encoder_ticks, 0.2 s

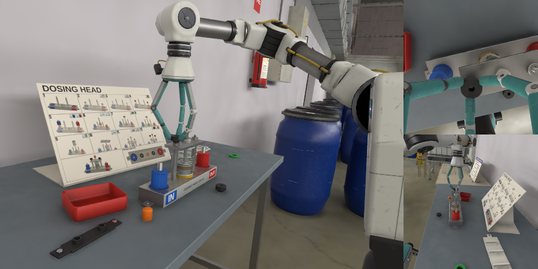R joints 126 22 -106 88 -65 89 13, 523 -1 162, 0 -5 -100, -65 -76 4, 26, tips 0 -18 199, 17 10 200, -18 9 199. Torso joints 256. Base. Camera 113 584 308, 48 -85 -19, -86 -51 9
3477,2296,841,3052,1308,3064,2191,26,0,-18,199,17,10,200,-18,9,199,256,0,0,2048

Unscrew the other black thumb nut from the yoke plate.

3446,2301,887,3049,1276,3097,1777,11,0,-3,194,-3,-5,191,5,1,191,256,0,0,2048
